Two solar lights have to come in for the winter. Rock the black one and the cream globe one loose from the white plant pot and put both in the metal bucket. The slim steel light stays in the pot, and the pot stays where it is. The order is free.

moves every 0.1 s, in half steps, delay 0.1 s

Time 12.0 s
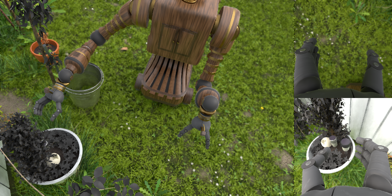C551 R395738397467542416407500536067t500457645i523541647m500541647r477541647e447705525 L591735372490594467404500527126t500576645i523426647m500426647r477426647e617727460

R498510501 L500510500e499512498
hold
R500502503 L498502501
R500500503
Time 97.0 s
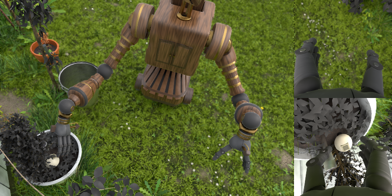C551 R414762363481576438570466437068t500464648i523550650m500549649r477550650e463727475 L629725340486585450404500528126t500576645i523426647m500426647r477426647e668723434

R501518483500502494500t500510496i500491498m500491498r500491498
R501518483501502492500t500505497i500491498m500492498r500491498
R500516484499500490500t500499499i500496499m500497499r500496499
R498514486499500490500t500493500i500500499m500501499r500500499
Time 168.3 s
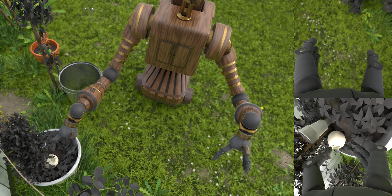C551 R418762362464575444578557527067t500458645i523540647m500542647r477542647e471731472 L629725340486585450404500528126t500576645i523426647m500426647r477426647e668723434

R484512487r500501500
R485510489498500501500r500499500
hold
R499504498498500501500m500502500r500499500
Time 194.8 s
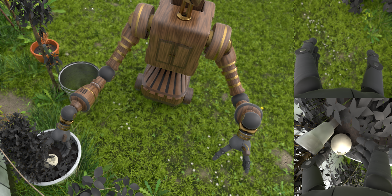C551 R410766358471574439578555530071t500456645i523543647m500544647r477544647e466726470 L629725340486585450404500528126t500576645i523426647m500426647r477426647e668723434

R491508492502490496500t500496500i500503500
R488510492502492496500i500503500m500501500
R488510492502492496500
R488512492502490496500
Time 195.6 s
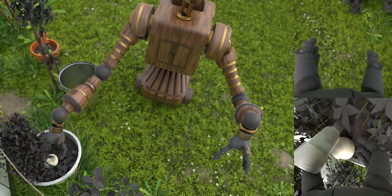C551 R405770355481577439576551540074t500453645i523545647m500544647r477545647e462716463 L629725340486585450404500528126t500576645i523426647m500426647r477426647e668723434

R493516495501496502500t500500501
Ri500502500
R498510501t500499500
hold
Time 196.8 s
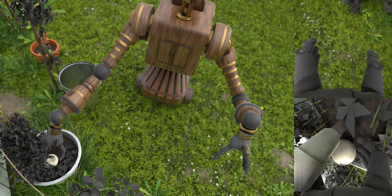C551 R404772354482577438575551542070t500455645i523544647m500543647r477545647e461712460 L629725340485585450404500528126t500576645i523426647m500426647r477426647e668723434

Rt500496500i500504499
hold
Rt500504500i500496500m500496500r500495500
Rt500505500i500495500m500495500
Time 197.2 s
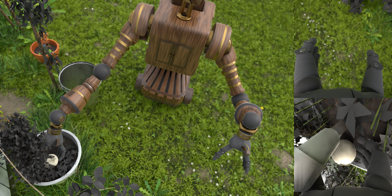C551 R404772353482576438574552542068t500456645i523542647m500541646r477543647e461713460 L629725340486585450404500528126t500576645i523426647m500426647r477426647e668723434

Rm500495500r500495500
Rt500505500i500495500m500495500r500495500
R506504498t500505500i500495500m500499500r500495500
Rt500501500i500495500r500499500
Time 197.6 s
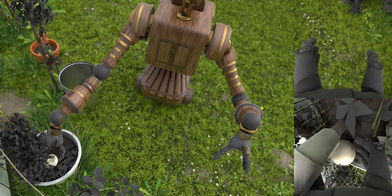C551 R404772353482577438574552543064t500457645i523535647m500538647r477540647e461712459 L629725340486585450404500528126t500576645i523426647m500426647r477426647e668723434

Ri500495500m500501500r500501500
Ri500495500
Ri500495500
Rt500501500i500495500
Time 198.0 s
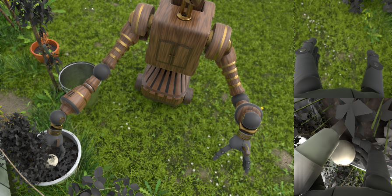C551 R404772353482577438574552543065t500456645i523529647m500538647r477541647e461712459 L629725340486585450404500528126t500576645i523426647m500426647r477426647e668723434

Ri500495500
Ri500495500
Ri500495500
Ri500495500
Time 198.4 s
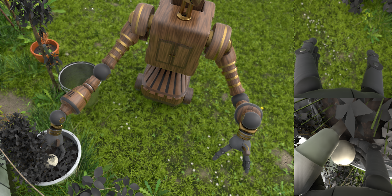C551 R404773353482577438574552543065t500456645i523524647m500538647r477541647e461712459 L629725340486585450404500528126t500576645i523426647m500426647r477426647e668723434

Ri500495500
Ri500495500
Ri500495500
Ri500495500
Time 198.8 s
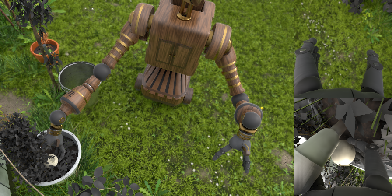C551 R404773353482577438574552543065t500456645i523518647m500538647r477541647e461712459 L629725340486585450404500528126t500576645i523426647m500426647r477426647e668723434

Ri500495500
Ri500495500
Ri500494500
Ri500494500
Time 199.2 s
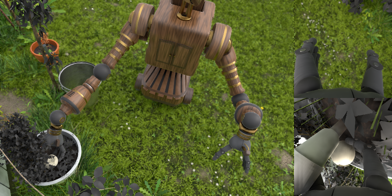C551 R404773353482577438574552543065t500456645i523513647m500538647r477541647e461712459 L629725340486585450404500528126t500576645i523426647m500426647r477426647e668723434

Ri500494500
Ri500494499
Rt500501500i500493499
Rt500510500i500495498m500495500r500495500
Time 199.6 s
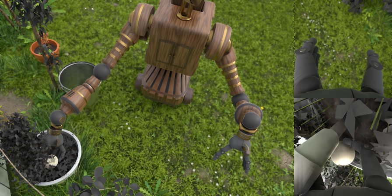C551 R404773353482577438574552543065t500456645i523508647m500538647r477541647e461712460 L629725340486585450404500528126t500576645i523426647m500426647r477426647e668723434

Rt500519497i500492496m500490499r500490499
Rt500527495i500489494m500486498r500486498
Rr500487498
Rt500524494i500492497m500485497r500483497
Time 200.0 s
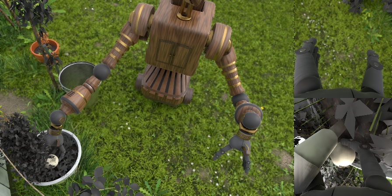C551 R404773353482577438574551543056t500462644i523499642m500535647r477540647e461712460 L629725340486585450404500528126t500576645i523426647m500426647r477426647e668723434

Ri500497500m500484497r500481497
Ri500500502
Rt500523495i500502502r500480497
R504498499500500500500t500518497i500505503m500489498r500486498
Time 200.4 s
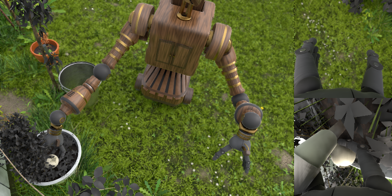C551 R404773354482577439574551543055t500463644i523497643m500535647r477540647e461712459 L629725340486585450404500528126t500576645i523426647m500426647r477426647e668723434

R504498502501502502500t500513498i500507504m500491499r500489499
R502498506503502503500t500510499i500509504m500492499r500490499
R499498508503502503500t500508499m500493499r500491499
R499498508503504503500t500507500i500504502m500494499r500492499
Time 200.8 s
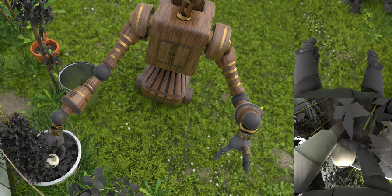C551 R405773355480578440574552543056t500462645i523503646m500535647r477540647e462714461 L629725340486585450404500528126t500576645i523426647m500426647r477426647e668723434

R498498510503504503500t500506499i500501500
R499498508t500505499i500499499m500495499r500493499
Ri500499499
R497498503
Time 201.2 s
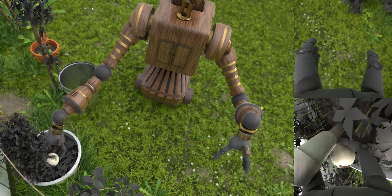C551 R405773356478578442574553542056t500461645i523503646m500534647r477539646e463716462 L629725340486585450404500528126t500576645i523426647m500426647r477426647e668723434

R497498503t500505500i500501501r500494500
Rm500497500
hold
R497498503498502501500t500503500m500499500r500497500
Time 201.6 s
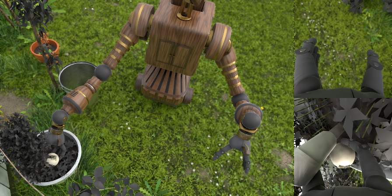C551 R404773356478578442574552542056t500460645i523504647m500534647r477539647e463716462 L629725340486585450404500528126t500576645i523426647m500426647r477426647e668723434

Rt500500499i500499500m500500499r500500499
Rt500499500i500501500m500502500r500502500
Rt500497500i500503500m500503500r500503500
Rt500496500i500505499m500504500r500504500
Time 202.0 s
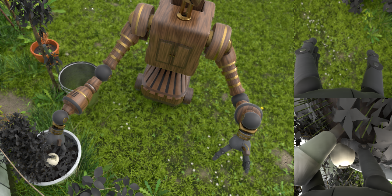C551 R404773356477578442574553542059t500459645i523505647m500536647r477541647e463716462 L629725340486585450404500528126t500576645i523426647m500426647r477426647e668723434

Rt500491500i500514500m500509500r500508500
Rt500487500i500522500m500513500r500512500
Rt500487500i500531499m500514500r500513500
R500500503499500498500t500487499i500537497m500515499r500511499
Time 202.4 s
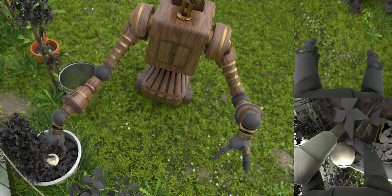C551 R404773356477578442574553542067t500455645i523528646m500540647r477548647e463716462 L629725340486585450404500528126t500576645i523426647m500426647r477426647e668723434

Rt500485499i500532496m500515498r500511498
Rt500484499i500530495m500515498r500510498
Rt500493500i500517498m500508499r500502499
Rt500496500i500505501m500503500r500497500
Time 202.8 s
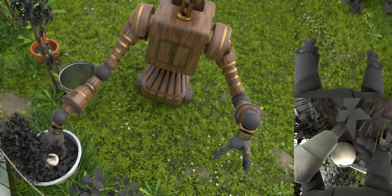C551 R404772356477578442573553542068t500457645i523543645m500542647r477552647e462716462 L629725340486585450404500528126t500576645i523426647m500426647r477426647e668723434

Rt500497500i500502502m500502500r500495500
Ri500501502
Rr500496500
Rt500499500m500503500r500501500
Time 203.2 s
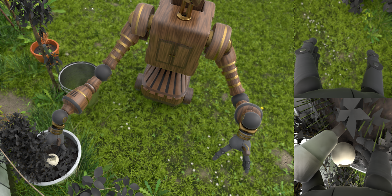C551 R404772356477578442574553542067t500456645i523542647m500541647r477547647e462716462 L629725340486585450404500528126t500576645i523426647m500426647r477426647e668723434

Rt500502500i500501500m500501500r500499500
Rt500504500i500499500r500498500
Rt500502500i500501500r500499500
hold
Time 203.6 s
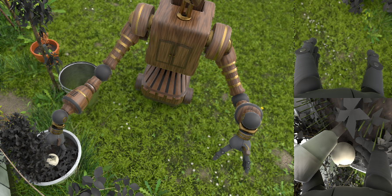C551 R404772356477578442574553542064t500459645i523540647m500540647r477546647e462716462 L629725340486585450404500528126t500576645i523426647m500426647r477426647e668723434

Rt500498500m500502500
Ri500503500m500503500
R503504500t500497500
R503504497497500497500
R506504495
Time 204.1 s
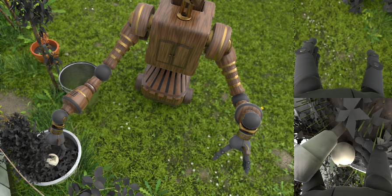C551 R404772356478578442574552542066t500457645i523540647m500540647r477546647e462715462 L629725340486585450404500528126t500576645i523426647m500426647r477426647e668723434

R508504494
R509504492496500498500i500504500
R509504489
R511504491497500497500
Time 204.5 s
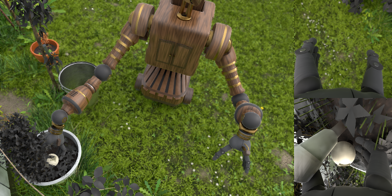C551 R404772355478578441574553542066t500457645i523540647m500540647r477546647e462715461 L629725340486585450404500528126t500576645i523426647m500426647r477426647e668723434

hold
Rt500499500
R507506496499502498500
hold
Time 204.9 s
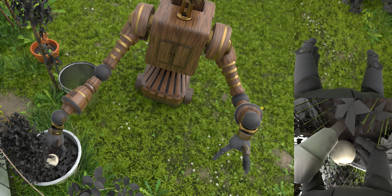C551 R405772354479577440574552542065t500456645i523540647m500539647r477546647e462714461 L629725340486585450404500528126t500576645i523426647m500426647r477426647e668723434

hold
Rt500507500i500497500m500497500r500498500
Rt500514498i500493499m500494499r500495500
R507506496t500521496i500490498m500490498r500491499
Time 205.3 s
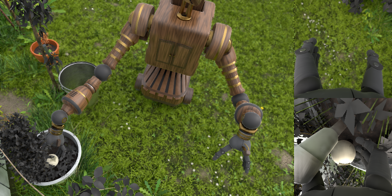C551 R405772354479577440575552541063t500458645i523538647m500538647r477545647e463714461 L629725340486585450404500528126t500576645i523426647m500426647r477426647e668723434

R506504498t500520496i500492499m500490498r500491499
Rt500521496i500492499m500485497r500488499
Ri500496500m500484497r500488499
Ri500499500m500483497r500487499
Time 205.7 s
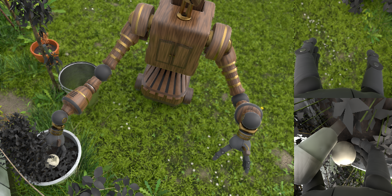C551 R405772354479577440575552541055t500464644i523527645m500537647r477542647e463715461 L629725340486585450404500528126t500576645i523426647m500426647r477426647e668723434

Rt500520496i500502501
hold
R504504499499500498500
R503500500497500497500
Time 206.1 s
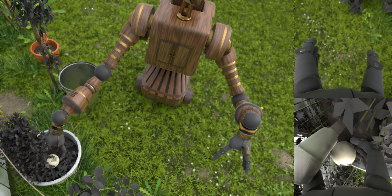C551 R405772354479577440575552541055t500464644i523528646m500536647r477542647e463715461 L629725340486585450404500528126t500576645i523426647m500426647r477426647e668723434

R498498501497500497500
R497496503496500495500
R495492504
R495492504497500497500
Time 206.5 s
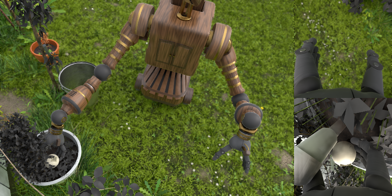C551 R405772354481577439576551540055t500464644i523528646m500537647r477542647e462715462 L629725340486585450404500528126t500576645i523426647m500426647r477426647e668723434

R495492504497500497500
R498492504496500498500
R500490506494500500500
R500490506
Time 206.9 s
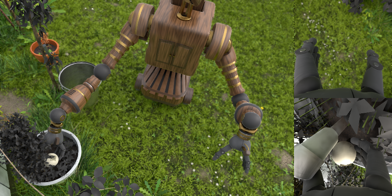C551 R404770355482576437577551539055t500464644i523528646m500537647r477542647e461717464 L629725340486585450404500528126t500576645i523426647m500426647r477426647e668723434

R500490506496500501500
R500490506494500500500
R501490504494500500500
R501490504493500501500t500519496i500496499m500484497r500488499
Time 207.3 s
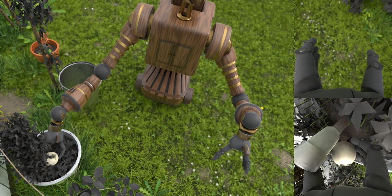C551 R404768356481573434577553537055t500464644i523528646m500537647r477542647e461719467 L629725340486585450404500528126t500576645i523426647m500426647r477426647e668723434

R501492504
hold
hold
R500496503498500501500
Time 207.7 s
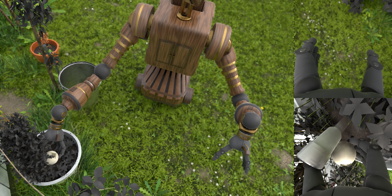C551 R404767357481572433576554536055t500464644i523525645m500537647r477542647e461720468 L629725340486585450404500528126t500576645i523426647m500426647r477426647e668723434

R500494503496500501500
R501492504
R500490506497500500500
R500490506
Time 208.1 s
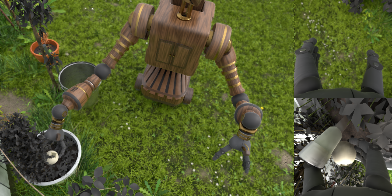C551 R405767357481570432576555535055t500464645i523524645m500537647r477542647e461722470 L629725340486585450404500528126t500576645i523426647m500426647r477426647e668723434

R500488506497500503500
R501488504t500519496i500498500m500482497r500486498
R501494502497498500500t500514497i500494499m500490499r500484497
Rt500509498r500485497
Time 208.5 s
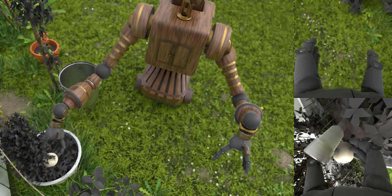C551 R405765358480569431576556534030t500477642i523523645m500524645r477535646e460723472 L629725340486585450404500528126t500576645i523426647m500426647r477426647e668723434

Rt500509498i500495499m500492499r500485497
R503498497t500507499i500499501m500496500r500493500
Rt500503500i500502501m500499500r500496500
Rt500500501i500505502m500501501r500498501
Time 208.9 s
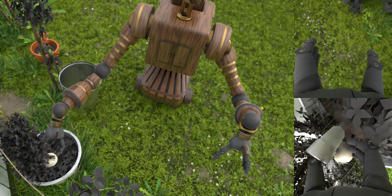C551 R404765358480569430576556534026t500478643i523519645m500521645r477532646e460723472 L629725340486585450404500528126t500576645i523426647m500426647r477426647e668723434

R503502497500502500500i500504501
R503502495502504499500r500497500
R503504495500504497500t500499500m500501500r500496500
R506504495500506497500t500497500i500503500m500503500r500495499
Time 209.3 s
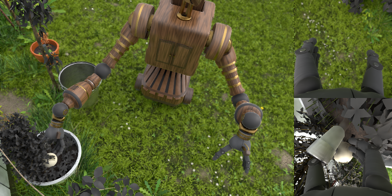C551 R404765358479570431577555533029t500476644i523523646m500522646r477533647e460723472 L629725340486585450404500528126t500576645i523426647m500426647r477426647e668723434

R508504494t500496501m500504501r500494500
R506502492500504500500t500495501i500505501m500505501r500495500
R506502492500506500500t500496501i500503500
R506502492500506497500t500495500i500504500m500504500r500498500
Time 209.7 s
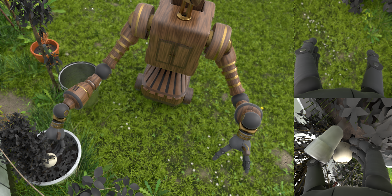C551 R405765358476570433578555530038t500471645i523527647m500527647r477531647e461723471 L629725340486585450404500528126t500576645i523426647m500426647r477426647e668723434

R507500489500506497500t500495500
R508500488500506497500t500494500i500504500m500504499r500499500
R508500488500508497500m500504499
R508500488500508497500t500495500i500503500m500505500r500501500
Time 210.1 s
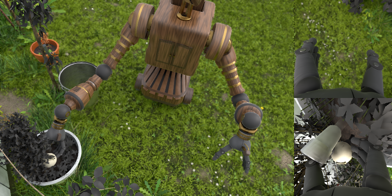C551 R405766357474571435581553526047t500466645i523530646m500530646r477531647e463723470 L629725340486585450404500528126t500576645i523426647m500426647r477426647e668723434

R508498488500506497500m500505500
R508498488500506497500
hold
Rt500502500i500499500m500499500r500498500
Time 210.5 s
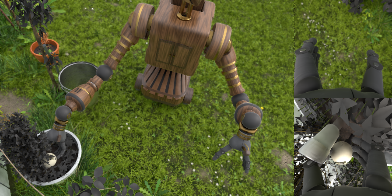C551 R406766356472572436583551522054t500462645i523532646m500534646r477533647e464723468 L629725340486585450404500528126t500576645i523426647m500426647r477426647e668723434

Rt500507500i500497500m500495500r500496500
Rt500512498i500494499m500493499r500494499
Rt500510498i500495499m500495499
R506502495499500498500t500502500i500501500m500501500r500498500
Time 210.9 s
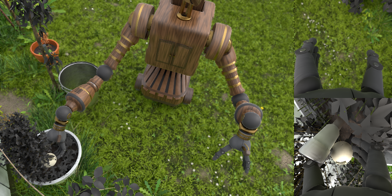C551 R406765356472572436583552522048t500464644i523529646m500529646r477533647e464723468 L629725340486585450404500528126t500576645i523426647m500426647r477426647e668723434

R506502498t500499500m500504501r500498500
R509504498502500499500t500497500i500505501m500506501r500499500
R509502495502502499500t500499500i500502500m500503500
R510502494500502497500t500499500i500503500m500504500r500501500
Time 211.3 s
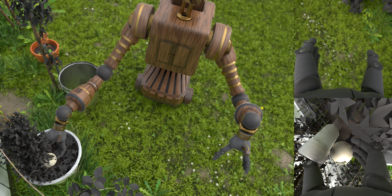C551 R406766357472572437583551522053t500461644i523531646m500532647r477533647e464723469 L629725340486585450404500528126t500576645i523426647m500426647r477426647e668723434

R510502494t500498500i500503500m500505500r500503500
Rm500505500
Rm500505500r500504500
hold
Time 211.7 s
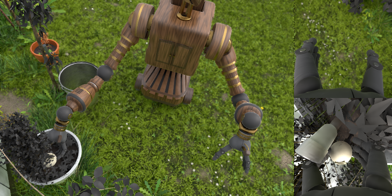C551 R407766357472572437584550521060t500458644i523533646m500536647r477534647e464723468 L629725340486585450404500528126t500576645i523426647m500426647r477426647e668723434

Rr500503500
Rt500502501
R505500496500504500500
R502500496500508500500r500502500
